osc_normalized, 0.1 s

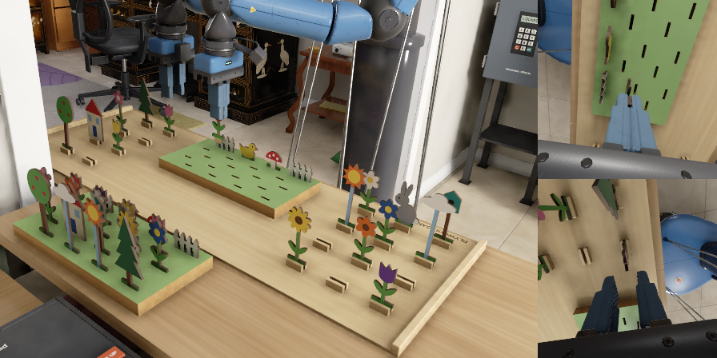R 361 -290 123, 0 0 -100, -100 2 0, 24. L 406 -108 129, 0 0 -100, 100 -2 0, 3. Base. Camera 1197 602 516, -72 -52 -45, -61 79 5

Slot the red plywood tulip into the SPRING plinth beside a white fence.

[-0.002, -0.025, -0.019, 0.000, 0.000, 0.000, 0.48, -0.020, -0.071, -0.034, 0.000, 0.000, 0.000, 0.99, 0.000, 0.000, 0.000]
